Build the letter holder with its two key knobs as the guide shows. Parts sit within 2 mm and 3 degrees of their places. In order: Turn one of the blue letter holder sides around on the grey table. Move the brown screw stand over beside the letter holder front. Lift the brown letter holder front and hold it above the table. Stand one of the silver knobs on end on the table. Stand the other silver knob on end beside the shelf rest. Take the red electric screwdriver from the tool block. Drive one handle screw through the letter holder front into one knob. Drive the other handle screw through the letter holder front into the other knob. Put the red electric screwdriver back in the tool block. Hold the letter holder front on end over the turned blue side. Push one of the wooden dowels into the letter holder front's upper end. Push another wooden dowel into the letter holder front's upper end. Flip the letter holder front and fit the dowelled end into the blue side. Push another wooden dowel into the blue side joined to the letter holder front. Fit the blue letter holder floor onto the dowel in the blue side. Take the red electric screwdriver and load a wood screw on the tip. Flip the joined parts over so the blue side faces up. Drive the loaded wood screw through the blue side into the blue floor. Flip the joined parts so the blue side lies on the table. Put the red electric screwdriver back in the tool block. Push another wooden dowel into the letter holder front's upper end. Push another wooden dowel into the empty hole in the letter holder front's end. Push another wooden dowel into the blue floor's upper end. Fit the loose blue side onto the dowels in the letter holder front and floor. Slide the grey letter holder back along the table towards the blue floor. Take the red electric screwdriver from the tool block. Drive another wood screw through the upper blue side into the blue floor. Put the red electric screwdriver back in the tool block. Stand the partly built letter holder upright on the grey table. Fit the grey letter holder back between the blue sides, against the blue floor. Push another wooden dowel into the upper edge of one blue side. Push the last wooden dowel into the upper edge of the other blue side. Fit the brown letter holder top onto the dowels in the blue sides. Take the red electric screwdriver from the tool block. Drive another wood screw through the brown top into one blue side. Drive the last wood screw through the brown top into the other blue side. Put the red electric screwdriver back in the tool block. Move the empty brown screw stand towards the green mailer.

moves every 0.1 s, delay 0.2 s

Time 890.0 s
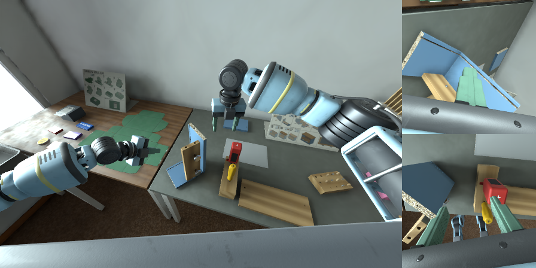C545 R522593351500600500600500497067e582550310 L444621351550566556529426561000e365573266 E497545

R521517492499512500500 L487480496525509518500
R510511496 L487479495525509517500
L487479495525509517500
R500501500500500500500 L487479495525509518500
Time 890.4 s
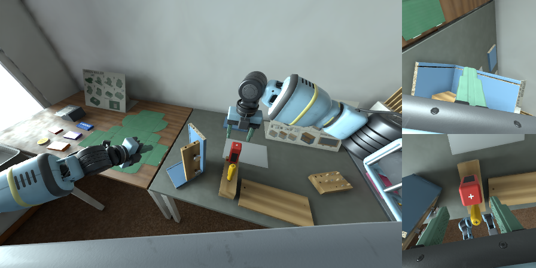C545 R534599346500600500597500475067e596554304 L439612349542554572556422526000e360572258 E497545

L488479494525509518500
L488478494525509518500e492494480
L488478493525509517500e492494479
L489478493525509517500e494497479
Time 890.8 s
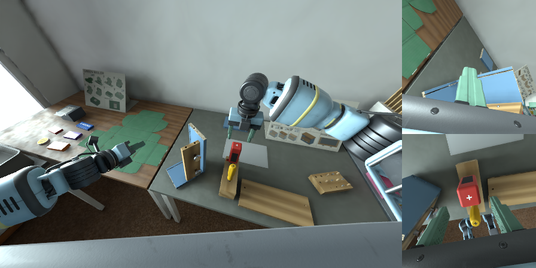C545 R534600346500600500597500474067e597555304 L433603346541536584577437490000e356570249 E497545

L490479493525509517500e495499480
L491479494523508516500e496501481
R500500500 L491483494521507515500e498505482
Re500496500 L493483494519506513500
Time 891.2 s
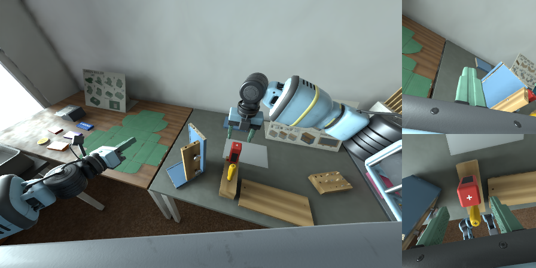C545 R534600346500600499597500474067e597555303 L428593343547513587586472458000e353568238 E497545

L494485494516506511500
L495489496513505508500
L497497498507502505500
L499499500
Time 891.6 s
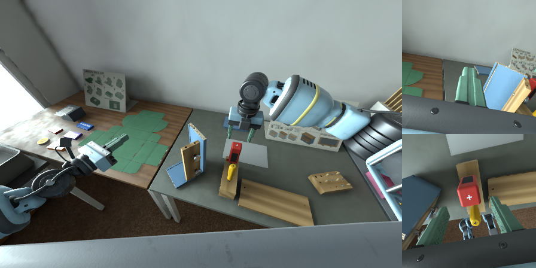C545 R534599346500600500597500474067e597554304 L425587340553501585585498447000e353573231 E497545

hold
hold
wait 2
R500499500
hold
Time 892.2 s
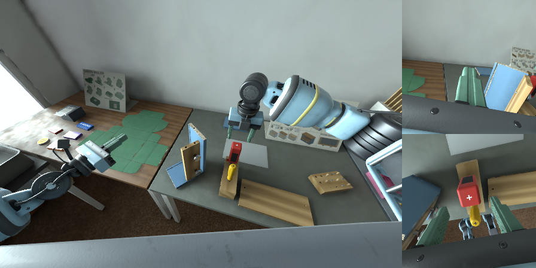C545 R534599346500600500597500474067e597554304 L425586340553500585585501447000e353574230 E497545

hold
hold
R500513500500500500494
R500527499500499500500
R501537499
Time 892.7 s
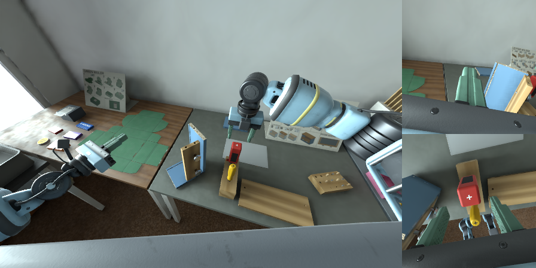C545 R534599346500600500597500474067e597554304 L425586340553500585585501447000e353574230 E497545

R501540499
R500542499
R500539500
R500531500e498510498
